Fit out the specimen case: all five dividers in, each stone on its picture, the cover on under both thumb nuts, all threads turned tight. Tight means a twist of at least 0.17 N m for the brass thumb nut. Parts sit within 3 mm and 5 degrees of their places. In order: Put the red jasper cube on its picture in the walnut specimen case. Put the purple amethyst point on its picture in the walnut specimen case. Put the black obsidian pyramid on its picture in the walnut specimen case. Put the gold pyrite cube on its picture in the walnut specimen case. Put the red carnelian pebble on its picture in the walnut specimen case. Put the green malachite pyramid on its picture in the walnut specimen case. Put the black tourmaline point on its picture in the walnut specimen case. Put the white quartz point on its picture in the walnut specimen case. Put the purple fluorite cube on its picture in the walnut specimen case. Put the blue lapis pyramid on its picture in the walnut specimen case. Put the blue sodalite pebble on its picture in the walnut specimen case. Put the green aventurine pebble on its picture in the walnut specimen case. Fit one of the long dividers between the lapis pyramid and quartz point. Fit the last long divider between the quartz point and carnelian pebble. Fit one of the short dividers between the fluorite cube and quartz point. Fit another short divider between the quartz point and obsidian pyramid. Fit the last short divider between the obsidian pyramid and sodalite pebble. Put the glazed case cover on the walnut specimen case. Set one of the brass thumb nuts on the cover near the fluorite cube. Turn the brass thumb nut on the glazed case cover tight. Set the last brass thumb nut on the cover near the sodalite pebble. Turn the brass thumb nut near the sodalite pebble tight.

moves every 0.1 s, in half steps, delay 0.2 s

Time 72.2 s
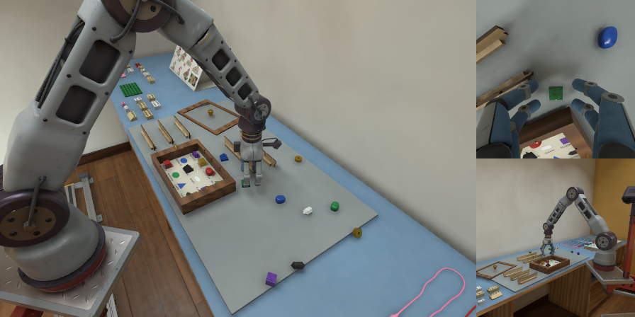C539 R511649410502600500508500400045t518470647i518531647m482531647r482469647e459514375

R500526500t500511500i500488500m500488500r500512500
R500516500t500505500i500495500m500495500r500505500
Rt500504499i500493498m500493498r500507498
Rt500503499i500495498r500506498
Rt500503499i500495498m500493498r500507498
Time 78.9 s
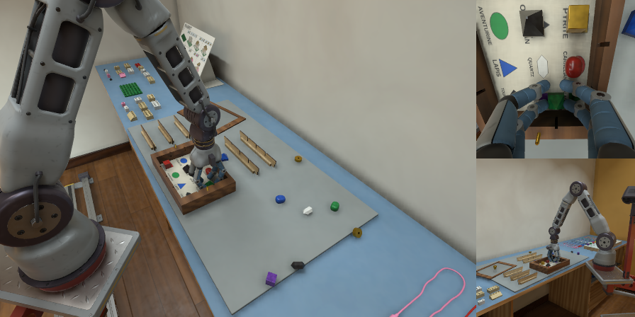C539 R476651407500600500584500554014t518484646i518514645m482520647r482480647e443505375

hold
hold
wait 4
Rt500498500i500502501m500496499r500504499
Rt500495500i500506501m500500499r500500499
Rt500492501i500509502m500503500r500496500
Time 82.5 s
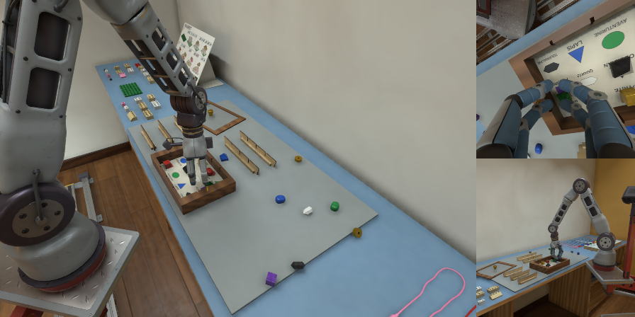C539 R469642400504597478471522593004t518491647i518511647m482514646r482489647e434501376

R499534498491460508500t500503500i500495500m500495500r500505500
R504532502m500495500
R508518505t500502499i500497499m500499500r500502499
R511506507t500505498i500493497m500495498r500506497
R513500509
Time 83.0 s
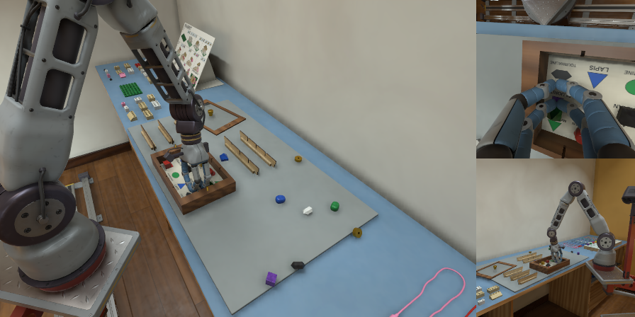C539 R469650400506596471436526572000t518494647i518507648m482508647r482494647e438506382

R514500510498500501500t500505498i500493497m500494498r500506498
R514500510t500505498m500495498r500506498
R514500510
R514500508
R513500509t500504498
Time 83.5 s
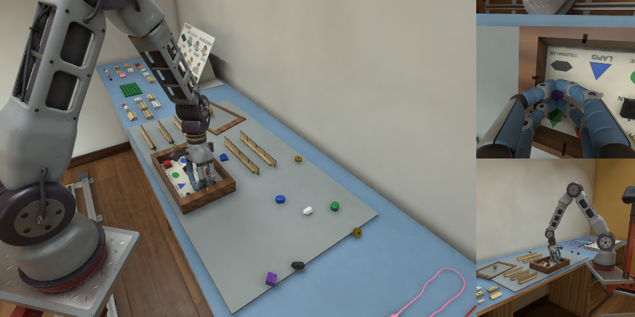C539 R472650402506595471436526572000t518495647i518507647m482508647r482495647e440508384

R508500505i500494497
hold
hold
hold
Rt500503498
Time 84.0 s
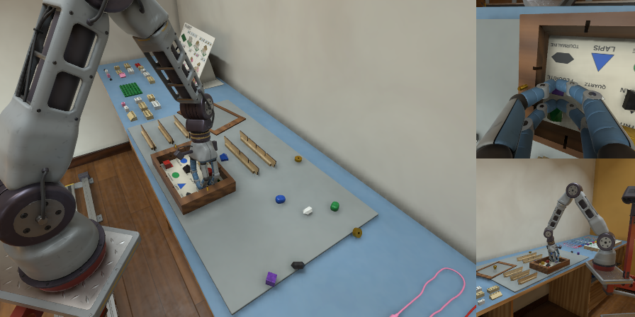C539 R474649403506595471436526572000t518494647i518507647m482508647r482495647e441508384

Rr500505498
Rr500505497
Rm500496497
hold
Ri500495498m500496498
Rt500503498r500504498
R501500502500502500500
R501500502500504500500
R503500501500504500500
R503500501i500496498m500496498
R501500502500502500500
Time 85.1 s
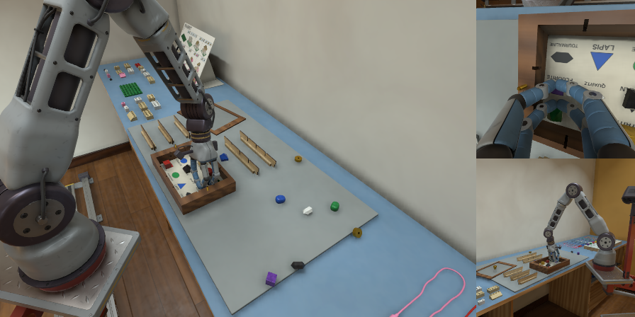C539 R475649403505595471438526574000t518494646i518507647m482508646r482495646e441509384

hold
R496494498
R492486495
R491472494
R491464494
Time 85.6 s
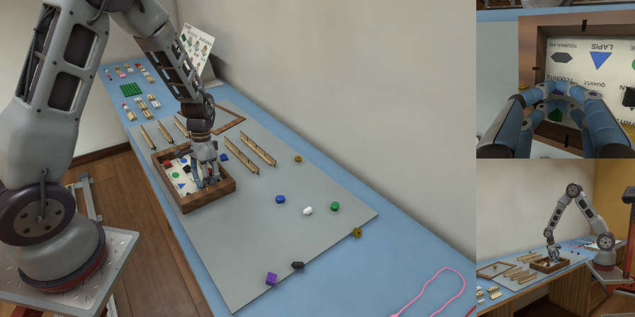C539 R474648403505595471438526574000t518494646i518507647m482508646r482495646e440508383

R491468494t500502498
R493478497r500503498
R497488499t500502499
Rt500503499
hold
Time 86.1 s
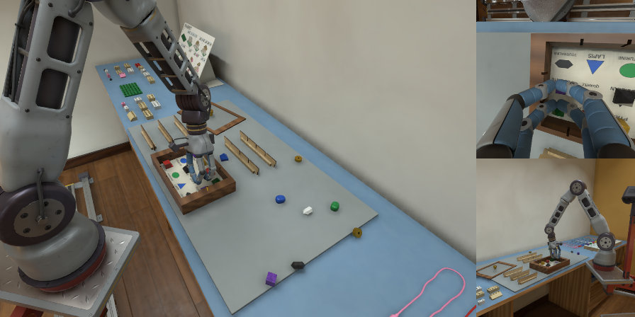C539 R472641402505595471438526574000t518493645i518506646m482508646r482495646e436503379

Rm500497499
R502498499t500502499i500497499
R508490490502500499500t500495500i500504500m500504500r500496500
R518480479504502500500t500482501i500518501m500516501r500482501
R533468463507508500500t500476501i500526501m500524501r500474501
R550462448509512499500t500479501r500477501
R564468432513516499500t500489500
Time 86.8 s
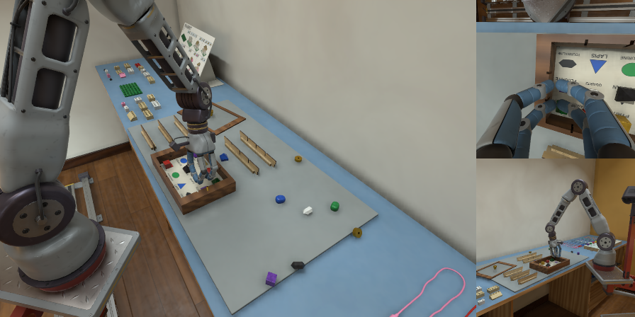C539 R476637398505596473440524576026t518478647i518520647m482520647r482481647e436501373

R570478423515522498500
R573488417518524498500m500501500
R575496416518526498500t500501500i500500499r500500499
R576498417518526498500r500501500
R574500418516526499500
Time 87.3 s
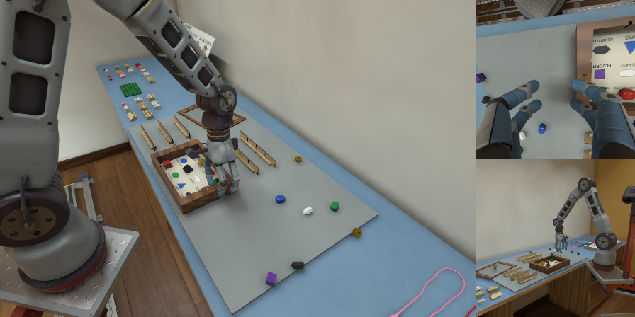C539 R493632380502599486455513588049t518467647i518533647m482532647r482468647e441498356

R576500417514526500500i500499500
R576502417512526500500t500501500m500499500
R577502419507526500500
R575504420502526499500
R572514422499524498500
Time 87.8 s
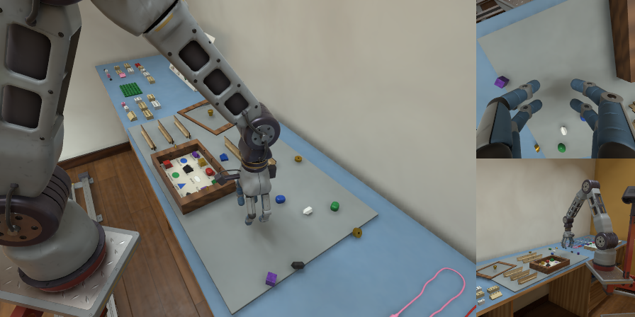C539 R514632358500600500478500598047t518469647i518531647m482532647r482469647e452501344

R568526427499522498500
R554542440500518500500
R541552456500512500500
R525548472499506498500
R514536484
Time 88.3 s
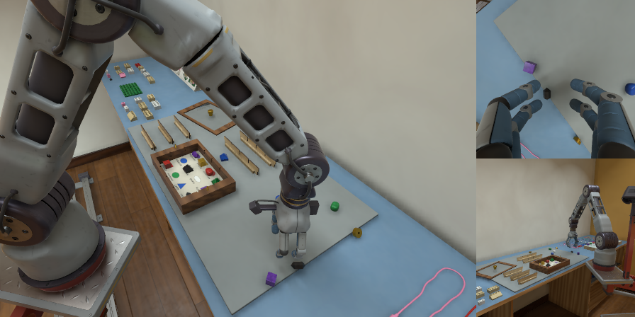C539 R531639339499600501498499600046t518469647i518531647m482531647r482469647e467510336

R507518493
hold
hold
R498500501
hold
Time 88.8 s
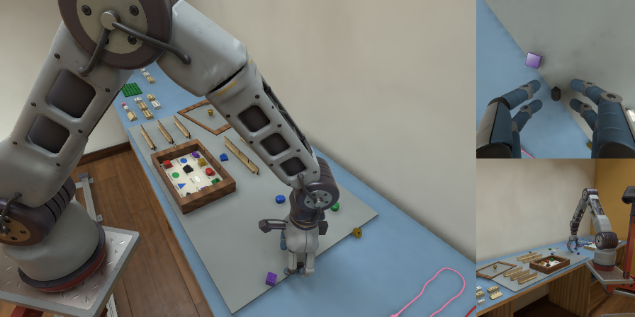C539 R534645336500600500499500600046t518469647i518531647m482531647r482469647e470513335

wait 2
Rt500504500i500496500m500496500r500504500
Rt500505500i500495500m500494500r500505500
Rt500505500i500495500r500505500
Rt500505500i500495500m500494500r500505500
Rt500505500i500495500m500495500r500505500
Rt500502499i500497499m500497499r500503499
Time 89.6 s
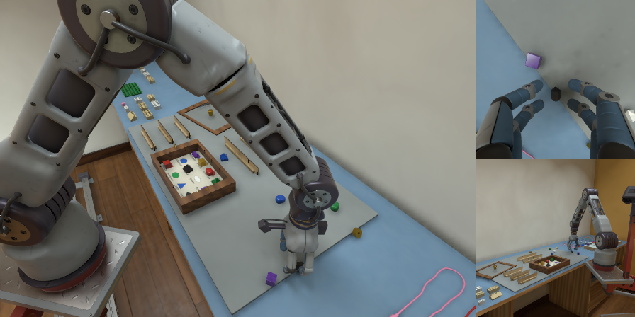C539 R534645336500600500499500600035t518475647i518526647m482525647r482474647e470513335

Rt500504499i500494499m500494499r500506499
Rt500501500i500499500m500499500r500501500
R500506500499500503500t500503499i500496499m500495499r500504499
R500520500t500499501i500501501m500502501r500499501
R498530501500500504500
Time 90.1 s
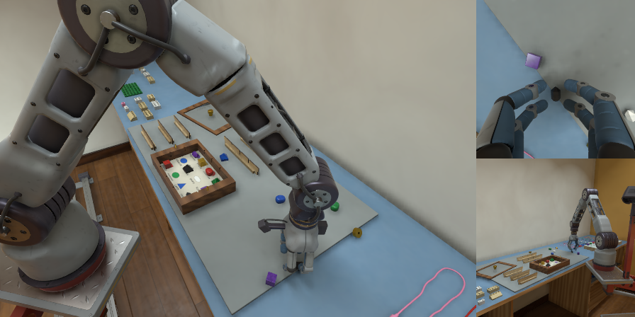C539 R534646336499600500499500600025t518479646i518521646m482520646r482479646e471514335

R497534499
R500528500m500501500
R500518500
R500510500
hold
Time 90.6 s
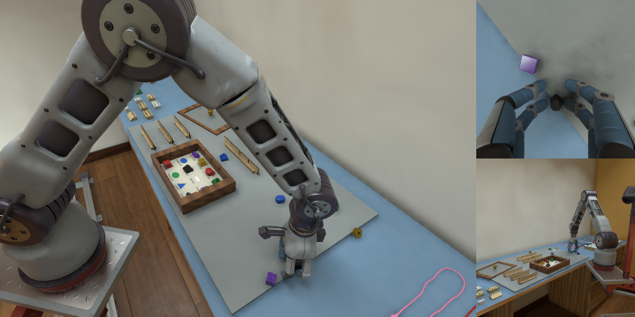C539 R534653336497600500499500600027t518478647i518522647m482521647r482478647e475518335

R500502500498500501500
hold
hold
Rt500504500i500496500m500497501r500504500
Rt500506500i500494500m500496501r500506500
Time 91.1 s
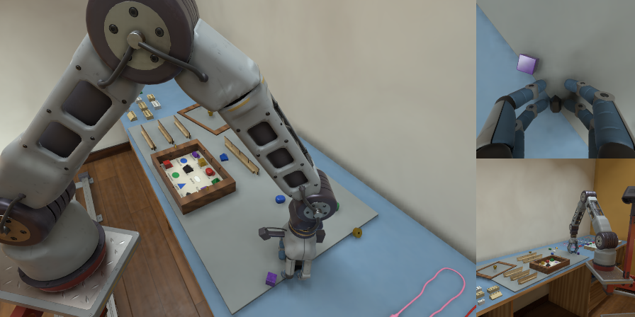C539 R534653336497600500499500600027t518478647i518522647m482521646r482478647e475518335

Rt500506500
R499504498t500505500i500495500m500494500r500505500
Rt500502499i500497499m500496499r500503499
Rt500504498i500494498m500493498r500507498
Rt500501500i500499500m500495500r500502500
